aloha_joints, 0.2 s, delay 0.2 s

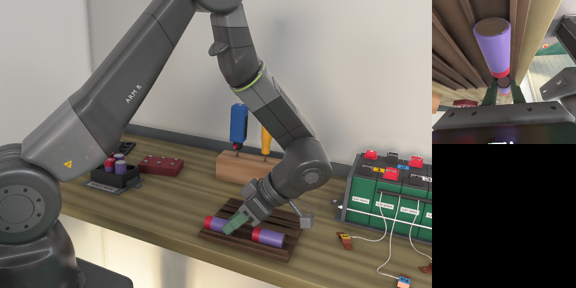R joints 39 51 85 30 76 32, 400 -211 38, -3 65 -76, -100 -4 0, 29. Torso joints 432. Base. Camera -277 -483 477, 85 40 -33, 43 -90 4
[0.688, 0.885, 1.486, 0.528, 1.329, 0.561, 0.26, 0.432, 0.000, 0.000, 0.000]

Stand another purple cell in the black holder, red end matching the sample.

[0.650, 0.790, 1.539, 0.528, 1.303, 0.575, 0.00, 0.432, 0.000, 0.000, 0.000]
